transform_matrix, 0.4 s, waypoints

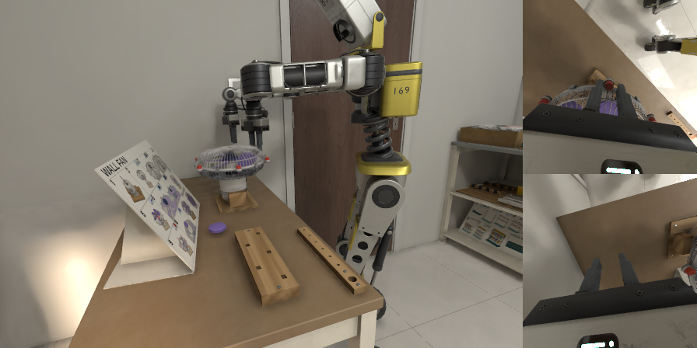R 599 -87 197, -1 0 -100, -56 83 0, 32. L 434 72 184, 0 1 -100, -90 43 0, 25. Base. Camera 101 1026 371, 30 -91 -28, -95 -30 -6
right matrix: -0.826 -0.563 -0.007 0.599 -0.563 0.826 -0.001 -0.087 0.006 0.003 -1.000 0.197; gripper: 0.032
left matrix: -0.432 -0.902 0.002 0.434 -0.902 0.432 0.008 0.072 -0.008 0.002 -1.000 0.184; gripper: 0.025
base: 0.000 0.000 0.000

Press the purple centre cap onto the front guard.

right matrix: -0.826 -0.563 -0.007 0.598 -0.563 0.826 -0.001 -0.087 0.006 0.003 -1.000 0.197
left matrix: -0.560 -0.828 0.002 0.435 -0.828 0.560 0.009 0.104 -0.008 0.003 -1.000 0.244
